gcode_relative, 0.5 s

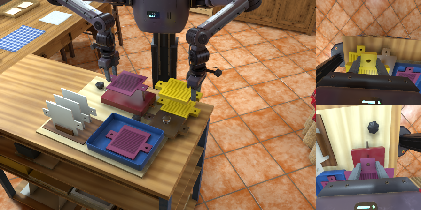R 390 -215 148, 1 2 -100, -94 35 0, 43. L 515 200 164, 0 0 -100, 94 -35 0, 44. Base. Camera 1584 166 1052, -74 -10 -67, -11 99 -2

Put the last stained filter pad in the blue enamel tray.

T1 G91 G1 X-0.1 Y-0.7 Z11.7 A0.0 B0.0 C0.0 S32.7
T2 G91 G1 X0.0 Y0.0 Z0.0 A0.0 B0.0 C0.0 S32.7
